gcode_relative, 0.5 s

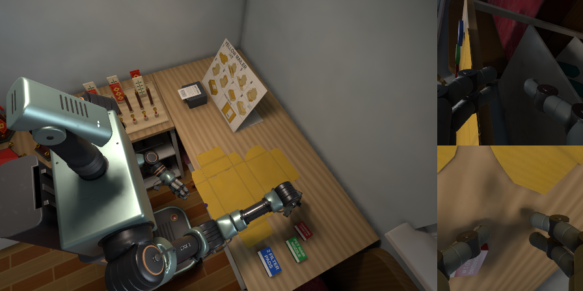R 663 -201 60, 41 -7 -91, 78 55 31, 39, tips 0 -28 145, 12 28 147, -12 28 147. L 240 51 -17, 39 -84 -38, -33 26 -91, 27, tips 0 23 146, 12 -22 147, -12 -22 147. Base. Camera 206 -325 1082, 23 44 -86, 91 -40 4

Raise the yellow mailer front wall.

T1 G91 G1 X-35.5 Y81.0 Z-25.3 A12.6 B18.8 C3.7 S39.3
T2 G91 G1 X23.7 Y-1.6 Z11.4 A0.6 B-5.4 C3.3 S27.4
